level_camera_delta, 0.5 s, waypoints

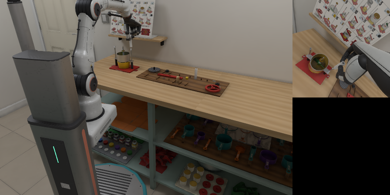R -127 400 1645, 0 100 0, 37 0 93, 4, tips 25 48 154, 26 81 157, 9 64 89, -14 61 79, -31 59 72. Base. Camera 1495, -1 48 88, 100 3 0

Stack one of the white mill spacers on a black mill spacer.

R499512501502500500496t500505498i500494497m500500500r500500500l501500500
